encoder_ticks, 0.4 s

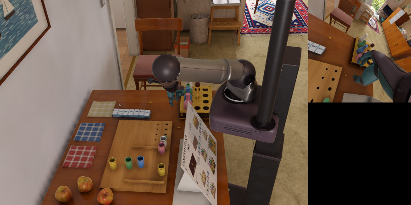R joints -47 69 -55 123 51 18 52, 403 -122 197, 1 1 -100, 3 -100 0, 38, tips 15 20 124, 24 73 125, 6 73 126, -10 40 66, -21 39 60. Torso joints 840. Base. Camera -72 1106 1200, 34 -72 -61, -92 -38 -7
1517,2833,1422,3442,2634,2256,2641,38,15,20,124,24,73,125,6,73,126,-10,40,66,-21,39,60,840,0,0,2048

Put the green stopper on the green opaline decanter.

1359,3002,1374,3290,2618,2593,3038,38,15,21,125,24,73,125,6,73,126,-10,40,66,-21,39,60,841,0,0,2048
